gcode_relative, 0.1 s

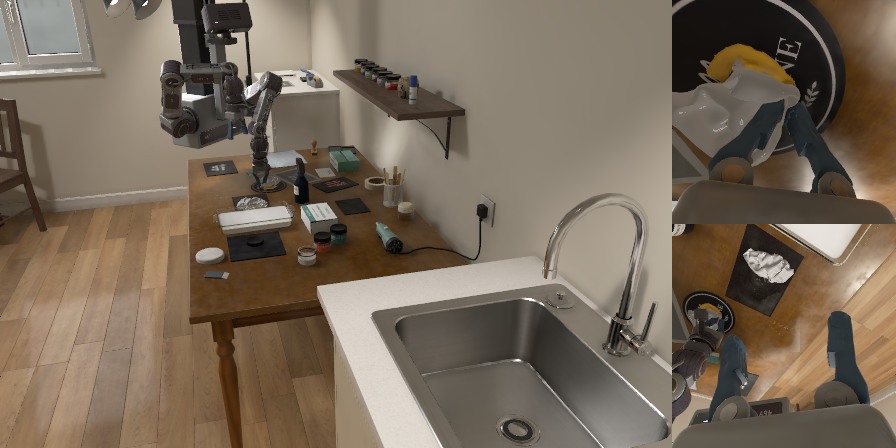R 365 -214 323, 0 0 -100, 0 -100 0, 72. L 256 36 20, 0 0 -100, -71 -71 0, 2. Base. Camera 1780 -1808 898, -48 77 -42, 86 52 -2

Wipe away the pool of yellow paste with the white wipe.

T2 G91 G1 X0.8 Y1.7 Z-1.0 A0.0 B0.0 C0.0 S0.0
